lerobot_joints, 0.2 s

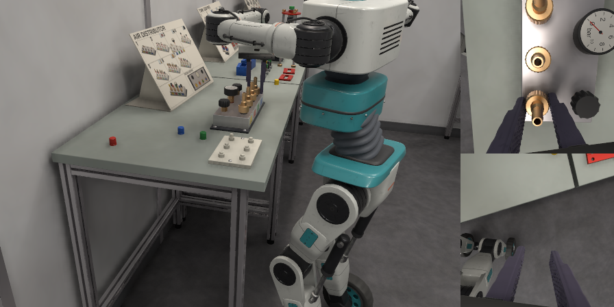R joints 121 93 -100 127 -78 107 39, 299 -399 1028, 0 0 -100, -5 -100 0, 40. L joints 90 -5 -91 77 90 -89 -156, 419 -98 929, 0 0 -100, 85 53 0, 36. Torso joints 370. Base. Camera -396 1185 1390, 53 -73 -43, -81 -59 2
{"right_j1.pos": 120.6, "right_j2.pos": 92.6, "right_j3.pos": -100.1, "right_j4.pos": 126.7, "right_j5.pos": -78.4, "right_j6.pos": 107.1, "right_j7.pos": 38.7, "right_grip.pos": 31, "left_j1.pos": 89.8, "left_j2.pos": -4.5, "left_j3.pos": -90.9, "left_j4.pos": 77.5, "left_j5.pos": 90.0, "left_j6.pos": -89.0, "left_j7.pos": -155.9, "left_grip.pos": 28, "t1.pos": 369.6, "forward.pos": 0.0, "left.pos": 0.0, "turn_left.pos": 0.0}

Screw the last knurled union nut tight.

{"right_j1.pos": 120.6, "right_j2.pos": 92.6, "right_j3.pos": -100.1, "right_j4.pos": 126.7, "right_j5.pos": -78.4, "right_j6.pos": 107.1, "right_j7.pos": 38.7, "right_grip.pos": 31, "left_j1.pos": 89.8, "left_j2.pos": -4.5, "left_j3.pos": -90.9, "left_j4.pos": 77.5, "left_j5.pos": 90.0, "left_j6.pos": -89.0, "left_j7.pos": -156.0, "left_grip.pos": 36, "t1.pos": 369.6, "forward.pos": 0.0, "left.pos": 0.0, "turn_left.pos": 0.0}
